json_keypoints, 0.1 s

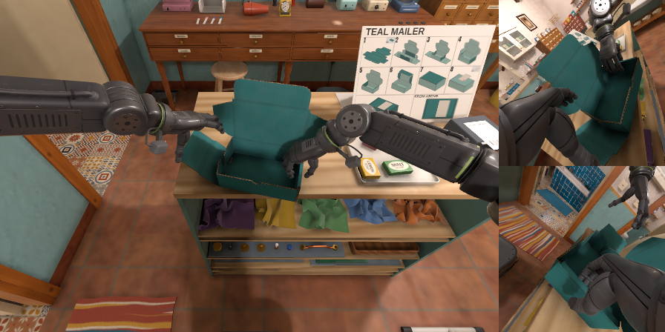R 514 -132 882, 0 -3 -100, 10 99 -3, 26, tips 13 19 104, 17 58 105, 4 57 105, -11 60 102, -23 60 92. L 530 115 973, 9 -11 -99, -65 75 -14, 81, tips 13 24 96, 18 -102 96, 4 -103 97, -11 -103 94, -24 -99 77. Base. Head 0 50. Camera 131 0 1375, 64 0 -77, 0 -100 0
{"right": {"points": [514.4, -128.8, 1001.9, 511.6, -155.1, 882.7, 516.2, -109.8, 881.3], "thumb": [12.8, 19.2, 104.4], "index": [17.4, 58.1, 105.2], "middle": [3.7, 56.7, 105.0], "ring": [-10.8, 59.7, 101.8], "little": [-23.1, 60.0, 91.7]}, "left": {"points": [518.7, 128.1, 1091.5, 497.3, 152.7, 965.6, 562.7, 77.7, 979.9], "thumb": [12.7, 24.1, 95.8], "index": [17.6, -102.1, 96.1], "middle": [3.6, -103.0, 97.0], "ring": [-10.5, -103.0, 93.7], "little": [-23.7, -98.5, 77.4]}, "base": [0.0, 0.0, 0.000], "head": [-0.001, 0.872]}

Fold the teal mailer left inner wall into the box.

{"right": {"points": [514.4, -128.8, 1001.9, 512.0, -151.3, 882.5, 515.8, -113.5, 881.4], "thumb": [12.8, 23.2, 104.4], "index": [17.4, 53.1, 105.2], "middle": [3.7, 52.7, 105.0], "ring": [-10.8, 55.7, 101.8], "little": [-23.1, 55.0, 91.7]}, "left": {"thumb": [12.7, 24.3, 95.7], "index": [17.6, -102.7, 95.9], "middle": [3.4, -102.2, 97.8], "ring": [-10.7, -103.1, 93.9], "little": [-23.9, -98.7, 77.1]}, "base": [0.0, -0.1, 0.000]}
